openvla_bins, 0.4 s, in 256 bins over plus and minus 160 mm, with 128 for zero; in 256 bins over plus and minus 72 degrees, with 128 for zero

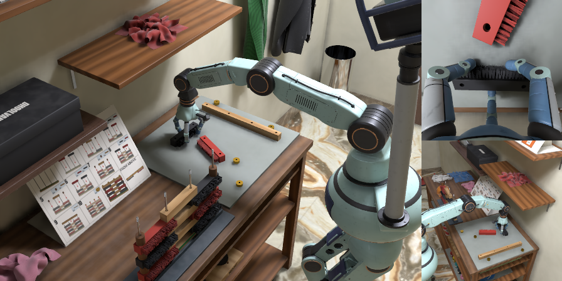R -90 -25 2082, 0 79 61, -90 26 -34, 61, tips 0 -41 146, 31 18 145, -33 19 146. Base. Camera 1289, -1 -79 -61

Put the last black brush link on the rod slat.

128 128 128 128 128 128 135 128 125 129 132 131 129 124 131 129 128 128 128
